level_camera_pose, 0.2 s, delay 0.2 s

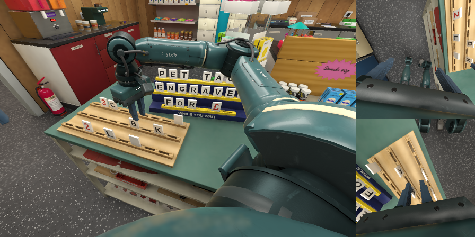R -133 303 364, 0 100 1, -55 1 -84, 22. L -363 163 150, 0 100 0, 73 0 68, 110. Base. Head -43 41. Camera 471, 0 66 75, 100 0 0
R467576341500600501445501416022 L409541287500600500573500568110 B500500500 E500500

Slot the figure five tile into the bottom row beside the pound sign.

R460587336499600501467500405022
